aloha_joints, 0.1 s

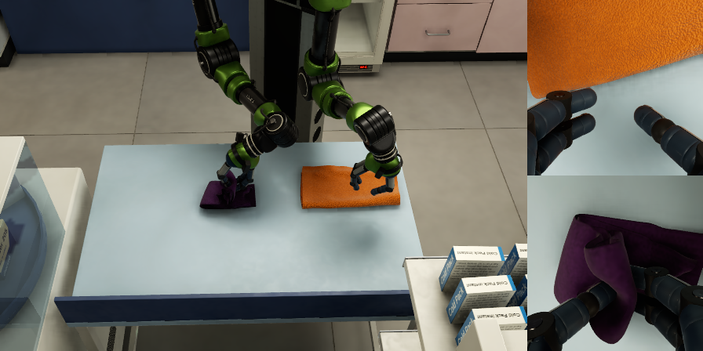R joints -62 17 79 -59 -110 -89, 399 113 192, 19 -25 -95, -68 66 -31, 2, tips 0 -7 144, 12 12 146, -12 13 147. L joints 50 -12 129 -21 -101 -138, 250 451 240, 0 -25 -97, -17 95 -25, 30, tips 0 24 146, 12 -23 147, -12 -23 147. Torso joints 658. Base. Camera 1238 735 1433, -56 -34 -76, -53 85 0
[0.879, -0.205, 2.251, -0.364, -1.757, -2.415, 0.24, 0.000, 0.024, 0.146, 0.012, -0.023, 0.147, -0.012, -0.023, 0.147, -1.091, 0.301, 1.385, -1.024, -1.913, -1.551, 0.02, 0.000, -0.007, 0.144, 0.012, 0.012, 0.146, -0.012, 0.013, 0.147, 0.658, 0.000, 0.000, 0.000]

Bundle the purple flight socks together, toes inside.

[0.879, -0.205, 2.251, -0.364, -1.758, -2.415, 0.24, 0.000, 0.024, 0.145, 0.012, -0.023, 0.147, -0.012, -0.023, 0.147, -1.151, 0.357, 1.225, -1.049, -1.860, -1.535, 0.00, 0.000, 0.018, 0.129, 0.012, -0.009, 0.136, -0.012, -0.010, 0.136, 0.658, 0.000, 0.000, 0.000]
